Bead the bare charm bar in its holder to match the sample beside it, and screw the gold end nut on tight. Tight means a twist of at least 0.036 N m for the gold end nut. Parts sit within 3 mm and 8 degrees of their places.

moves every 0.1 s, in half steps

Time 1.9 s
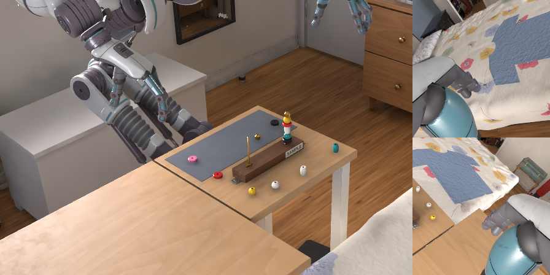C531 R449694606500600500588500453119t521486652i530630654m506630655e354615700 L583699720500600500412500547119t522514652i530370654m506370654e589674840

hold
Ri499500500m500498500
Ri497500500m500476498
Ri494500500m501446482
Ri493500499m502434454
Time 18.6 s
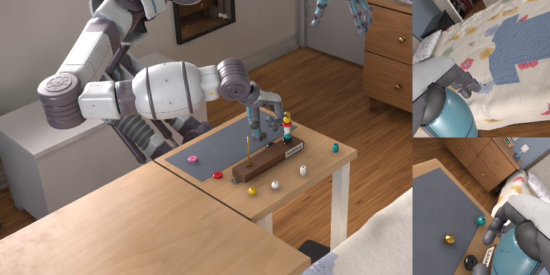C531 R529758667516598488566499575019t524531633i525586635m508554592e394709646 L583699720500600500412500547119t522514652i530370654m506370654e589674840

R507542494
R504528497
R501522498
R500518500
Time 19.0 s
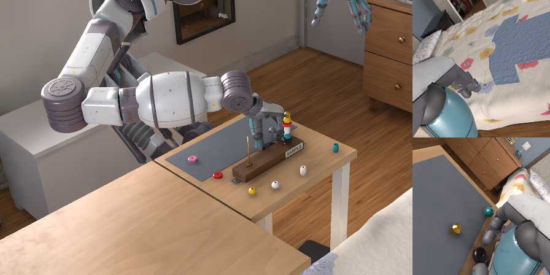C531 R530766666516598488566499575019t524531633i525586635m508554592e395712646 L583699720500600500412500547119t522514652i530370654m506370654e589674840

R500514500
R500512500
hold
R498510499
Ri500501502
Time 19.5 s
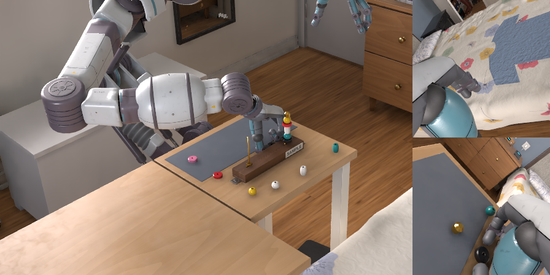C531 R530766666517598488566498575018t524531633i525586634m508554592e395712646 L583699720500600500412500547119t522514652i530370654m506370654e589674840

Rt501499501
Rt501502500i500499501
Rt500505500i500496501
hold
hold
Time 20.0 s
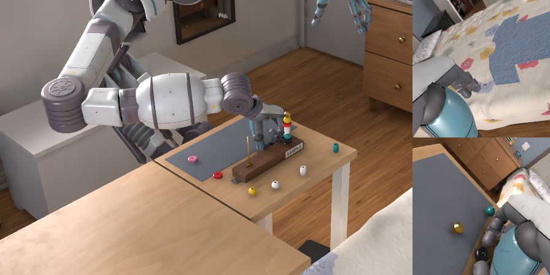C531 R531766667517598488566498575013t524535633i526583634m508554592e395712646 L583699720500600500412500547119t522514652i530370654m506370654e589674840

Ri500496501
hold
Rt500501500i500496501
Rt500502500i500496501
Rt500502500
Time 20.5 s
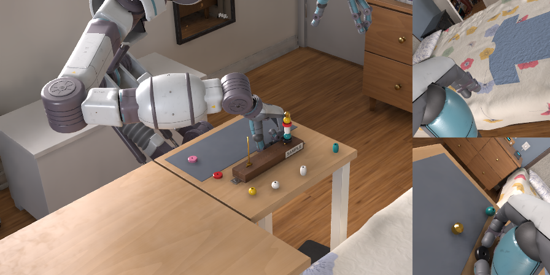C531 R530766667517598488566498575009t524537633i526579634m508554592e395712646 L583699720500600500412500547119t522514652i530370654m506370654e589674840

Rt501498500i500501501
Rt501499500i500500501m500500499
Rm500500497
hold
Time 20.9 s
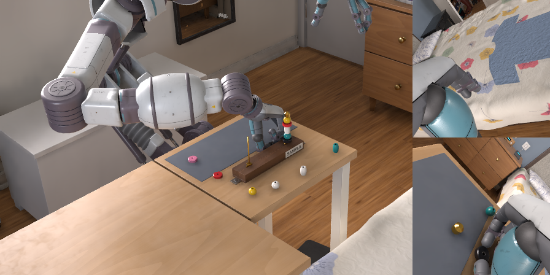C531 R530766667517598488566498575010t524536633i526580634m508554590e395712646 L583699720500600500412500547119t522514652i530370654m506370654e589674840

R498508499m500500497
R498506499
hold
R498504499t500501500m500500499
R498502499
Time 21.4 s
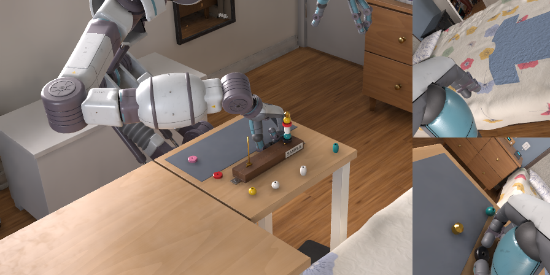C531 R530766667517598488566498575010t525536633i526580634m508554588e395712646 L583699720500600500412500547119t522514652i530370654m506370654e589674840

R498500499
R499498497i500499500
R499496497
R500492500
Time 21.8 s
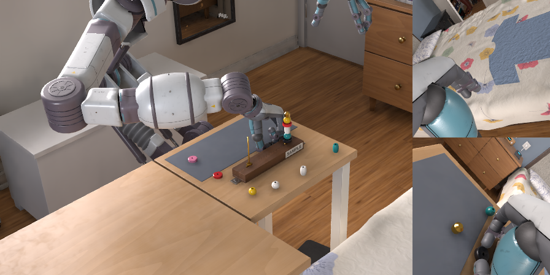C531 R530766666516598488566498575010t525537633i526579635m508554588e395712646 L583699720500600500412500547119t522514652i530370654m506370654e589674840

R499488502i500499500
hold
hold
Rt500501500
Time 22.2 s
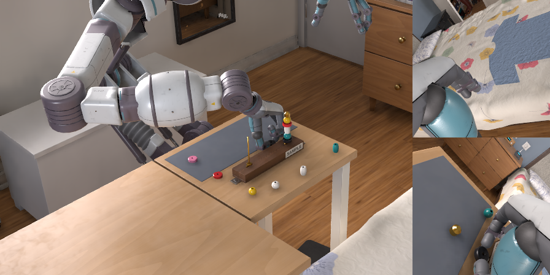C531 R530764666516598487566499575010t525537633i526579635m508554588e395711646 L583699720500600500412500547119t522514652i530370654m506370654e589674840

hold
hold
R499488502i500499500
R496468503i500499500
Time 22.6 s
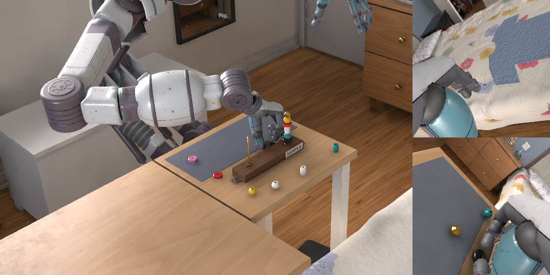C531 R530763667516598487566499575009t525537633i526578635m508554588e395711646 L583699720500600500412500547119t522514652i530370654m506370654e589674840

R491446505t499501500i500498500m500500505e490474498
R482430505t499504500i500495500
R474416503
R471408501500502500500t500504500i500495500
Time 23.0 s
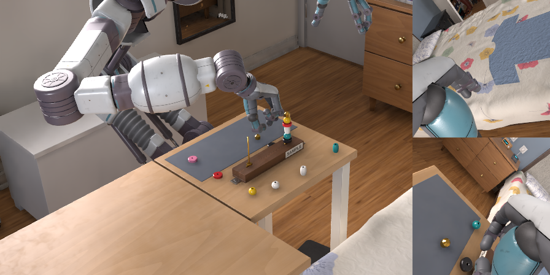C531 R526748667517598487566499575003t524541633i527574635m509554592e392706646 L583699720500600500412500547119t522514652i530370654m506370654e589675840

R470418493500510500500t500503500i500495500
R477444487500512500500t500503500i500495500
R490476489502508501500t500503500i500495500
Rt500504500i500495500
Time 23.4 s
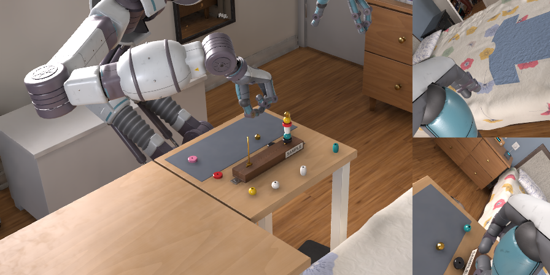C531 R522738665516598486571498571000t524544633i527568636m509554592e387701647 L583699720500600500412500547119t522514652i530370654m506370654e589675840

Rt500504500i500496500
R502504501t500499500i499506500
R505518503498498499500t501494500i499511500
R513534506498496499500t500490500i498513500
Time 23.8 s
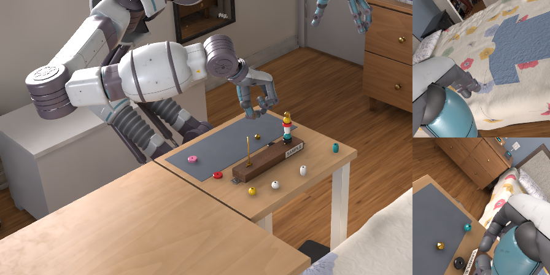C531 R523741666516598486570499571001t524542633i527574635m509554593e388702647 L583699720500600500412500547119t522514652i530370654m506370654e589675840

R520546509498494499500t500489501i499512500
R521552508498492499500t500489500i499510499
R519554507t500493500i499506500
R518552504501496498500
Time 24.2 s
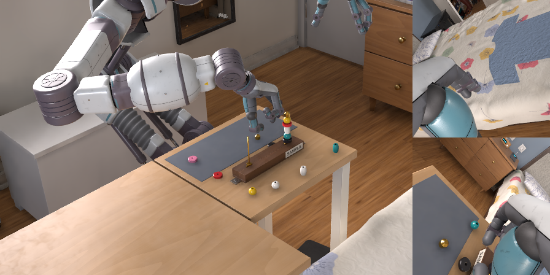C531 R527751667517598486567499574019t524531633i525585635m509554593e392706646 L583699720500600500412500547119t522514652i530370654m506370654e589675840

R516550499
R514548493498498499500
R511546492
R508542493
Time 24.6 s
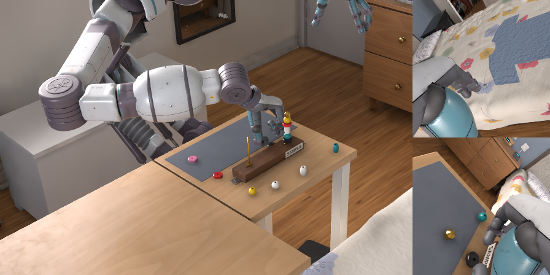C531 R530760666518597486566499575019t524530633i525586636m509554593e394710646 L583699720500600500412500547119t522514652i530370654m506370654e589675840

R504534495
R503528499
R500522500
R500518500
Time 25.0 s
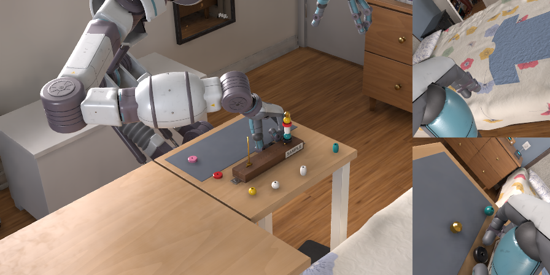C531 R530766666518597486566499575019t524530633i525586635m509554593e395712646 L583699720500600500412500547119t522514652i530370654m506370654e589675840

R500514500
R500514500
Ri500501501
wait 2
Rt500502500i500499501
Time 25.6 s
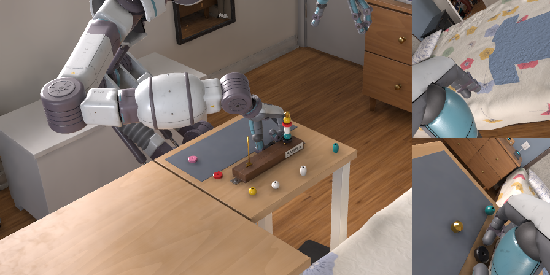C531 R531766666518597486566498575019t524530633i525585634m509554593e395712646 L583699720500600500412500547119t522514652i530370654m506370654e589675840

Rt500505500i500496501
hold
hold
Rt500502500i500496501
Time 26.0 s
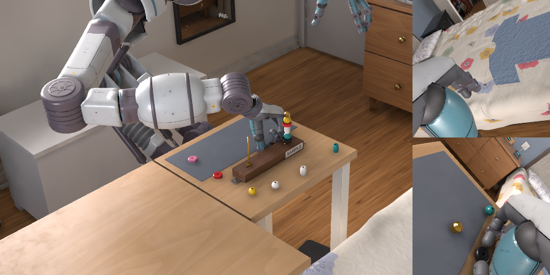C531 R531766666518597486566498575013t524535633i526583634m509554593e395712646 L583699720500600500412500547119t522514652i530370654m506370654e589675840

hold
R497512496t500501500i500496501
Rt500502500
Ri500497501
Rt500498500i499501501
Ri500501501m500500499
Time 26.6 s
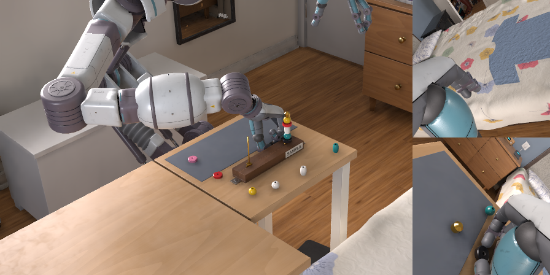C531 R531766666518597486566498575010t524537633i526580634m509554593e395712646 L583699720500600500412500547119t522514652i530370654m506370654e589675840

Rt501499500i500500501m500500498
hold
R498510499m500500498
R499508497
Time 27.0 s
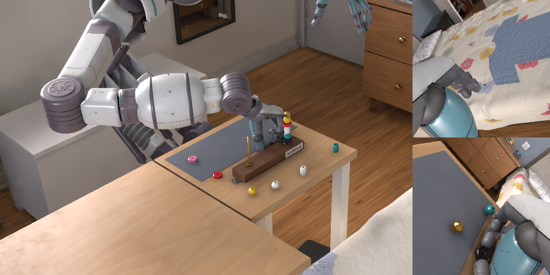C531 R531766666518597486566498575011t524536632i526580634m509554591e395712646 L583699720500600500412500547119t522514652i530370654m506370654e589675840

hold
R499506497
R498504499
R498502499m500500499e498492499
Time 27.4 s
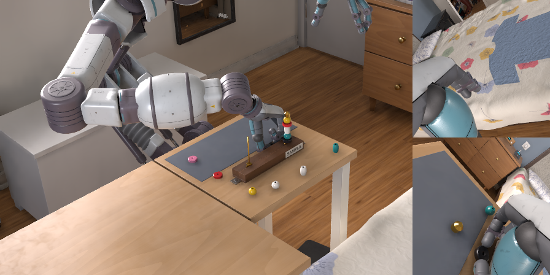C531 R531766666518597486566498575011t525536633i526580634m509554590e395712646 L583699720500600500412500547119t522514652i530370654m506370654e589675840

R499500497
R499496497
R500492500
R500490500
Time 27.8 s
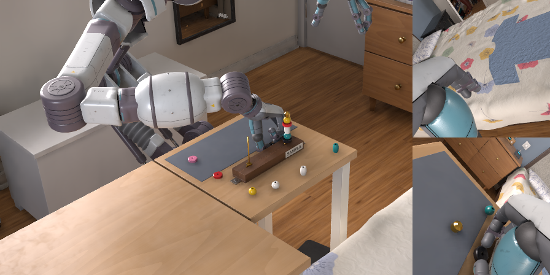C531 R530765666518597486566499575011t525536633i526580635m509554589e395711646 L583699720500600500412500547119t522514652i530370654m506370654e589675840

hold
Rt499502500i500498500m500500504
Rt499505501i500496501
R500500500i501496500
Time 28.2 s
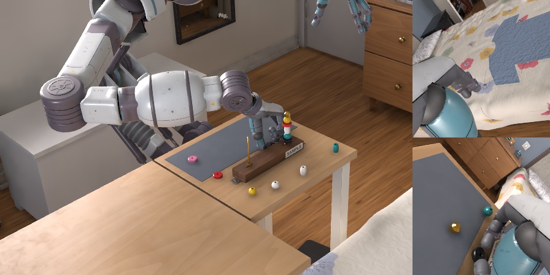C531 R531765666518597486566499575008t524538633i526578635m509554592e395711646 L583699720500600500412500547119t522514652i530370654m506370654e589675840

Rt500503500i500495500
Rt500499499i500499499
Rt500499499
Ri500501500
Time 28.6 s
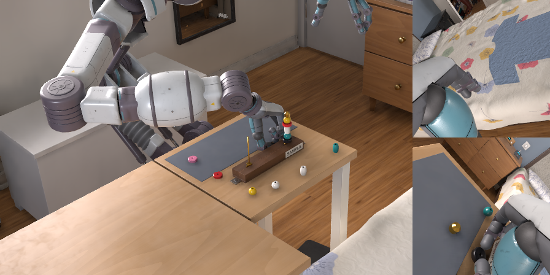C531 R531765666518597486566499575007t523538633i526577635m509554593e395711646 L583699720500600500412500547119t522514652i530370654m506370654e589675840

Ri500502500
Rt500499500i499503500
Rt500494501i499506500
Rt501492501i499508500
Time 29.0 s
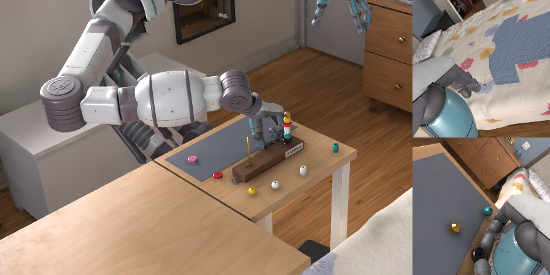C531 R531765666518597486566499575010t523536633i526580635m509554593e395711646 L583699720500600500412500547119t522514652i530370654m506370654e589675840

Rt500494500
Rt501497500
hold
hold
hold
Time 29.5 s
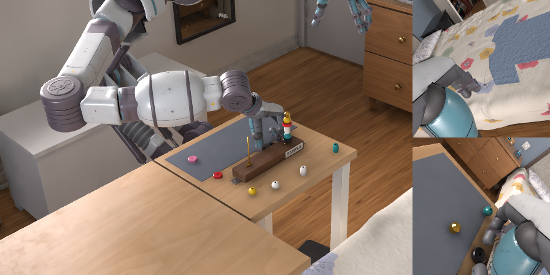C531 R531765666518597486566499575020t525530634i525586635m509554593e395711646 L583699720500600500412500547119t522514652i530370654m506370654e589675840

R498506499
R496512498
R496516498
R498516499
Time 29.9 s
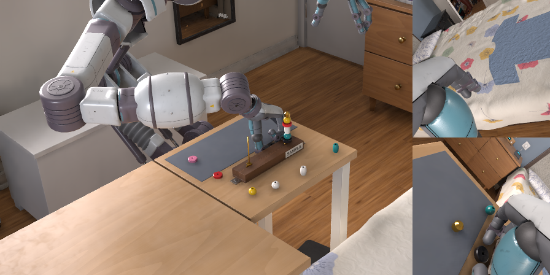C531 R530766666518597486566498575020t525530634i525586635m509554593e394711646 L583699720500600500412500547119t522514652i530370654m506370654e589675840

hold
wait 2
Rt500504500i500497501
Rt500505500i501496501
hold
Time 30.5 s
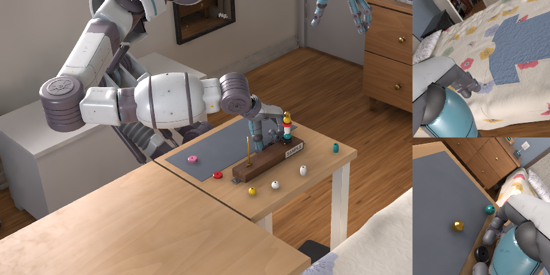C531 R530766666518597486566498575016t524533633i525585634m509554593e394711646 L583699720500600500412500547119t522514652i530370654m506370654e589675840

Ri500496501
Ri500496501
Rt500501500
Rt500502500i500496501
